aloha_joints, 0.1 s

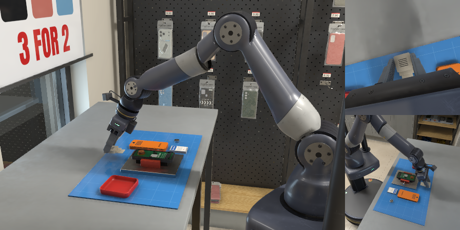R joints -23 45 72 10 37 161, 627 260 48, 37 26 -89, 58 -82 0, 39. Torso joints 431. Camera -278 862 518, 68 -66 -32, -70 -72 0
[-0.393, 0.784, 1.250, 0.168, 0.652, 2.808, 0.35, 0.431]

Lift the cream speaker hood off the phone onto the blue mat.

[-0.391, 0.826, 1.242, 0.189, 0.615, 2.782, 0.23, 0.431]
